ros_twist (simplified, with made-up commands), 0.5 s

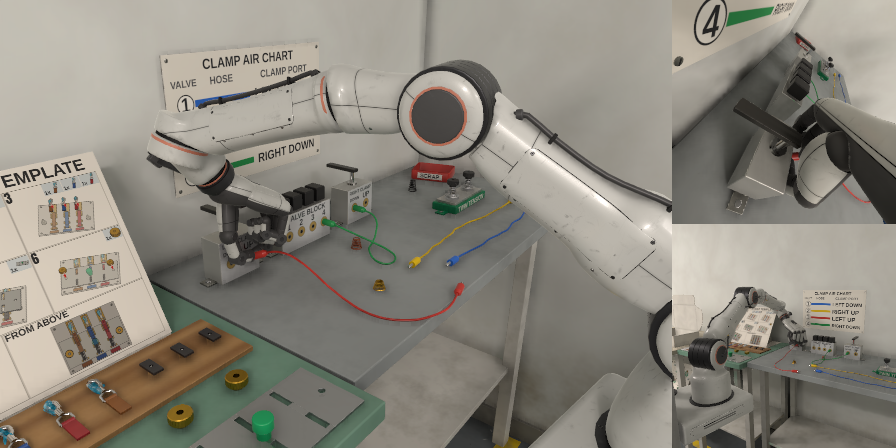R 748 120 28, 0 0 -100, 9 -100 0, 0, tips 17 55 152, 27 80 156, 9 64 89, -14 61 80, -31 59 73. Base. Camera -45 627 479, 69 -62 -38, -67 -74 0

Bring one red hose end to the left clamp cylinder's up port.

twist: {linear: {x: -0.056, y: -0.009, z: -0.019}, angular: {x: 0.00, y: 0.00, z: 0.06}}
gripper: {position: 0.000}
thumb: {thumb_x: 0.000, thumb_y: 0.000, thumb_z: 0.000}
index: {index_x: 0.000, index_y: 0.000, index_z: 0.000}
middle: {middle_x: 0.000, middle_y: 0.000, middle_z: 0.000}
ring: {ring_x: 0.000, ring_y: 0.000, ring_z: 0.000}
little: {little_x: 0.000, little_y: 0.000, little_z: 0.000}
cmd_vel: {linear: {x: 0.000, y: 0.000}, angular: {z: 0.000}}
